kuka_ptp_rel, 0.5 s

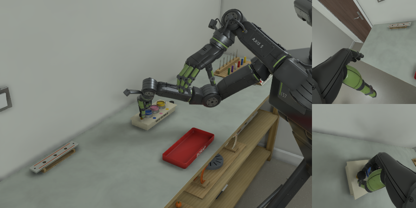R joints 48 20 -2 57 -23 -100 77, 570 -482 72, 0 -1 -100, -8 -100 1, 10, tips 15 29 124, 15 65 125, 7 43 69, -10 40 61, -21 39 55. L joints 114 18 -75 81 76 -99 60, 535 45 450, 0 0 -100, -100 0 0, 96, tips 15 12 123, 21 -106 124, 4 -106 125, -13 -107 122, -28 -104 102. Torso joints 450. Base. Camera 964 929 885, -28 -84 -46, -95 31 0

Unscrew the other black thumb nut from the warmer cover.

R: PTP_REL {A1 -14.93, A2 11.76, A3 3.66, A4 19.18, A5 32.95, A6 19.92, A7 -48.64}
R: GRIP(0.0)
R: SET_middle({middle_x 0.1, middle_y 0.3, middle_z -5.4})
R: SET_ring({ring_x 0.1, ring_y 1.0, ring_z -3.6})
R: SET_little({little_x -1.1, little_y 0.5, little_z -2.9})
L: PTP_REL {A1 -0.09, A2 0.04, A3 -0.03, A4 -0.19, A5 -0.03, A6 0.13, A7 -0.20}
